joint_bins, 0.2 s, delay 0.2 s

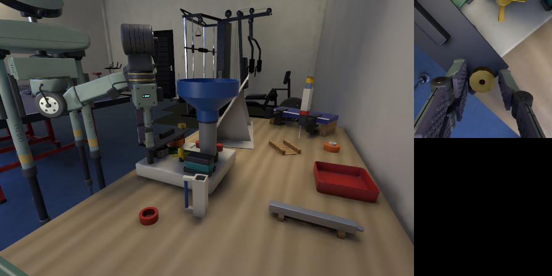R joints -51 106 77 80 76 104 79, 780 87 122, 0 0 -100, 93 -38 0, 36. Torso joints 544. Base. Camera 1266 -189 313, -65 68 -34, 72 69 0

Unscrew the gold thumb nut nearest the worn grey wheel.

127 127 126 130 130 128 164 34 128 128 128 128
